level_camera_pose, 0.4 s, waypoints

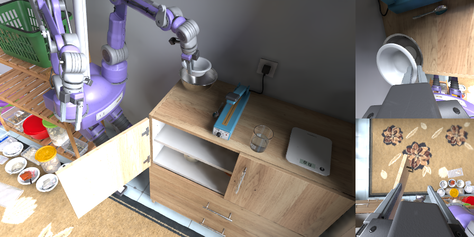R -373 702 684, -19 94 -29, -84 0 55, 70. L 98 654 1012, 16 94 32, -42 35 -84, 14. Camera 1673, 4 69 72, 100 -5 0
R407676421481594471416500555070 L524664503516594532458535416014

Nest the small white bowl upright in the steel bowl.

L529665510516593532458536417009
